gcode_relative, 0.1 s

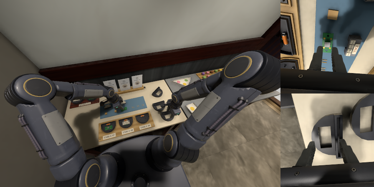R 288 -322 61, 0 0 -100, 100 -2 0, 50. L 443 28 57, 1 -25 -97, 100 5 -1, 18. Base. Camera 44 -20 727, 58 -16 -80, -26 -97 0

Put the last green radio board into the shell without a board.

G4 P0
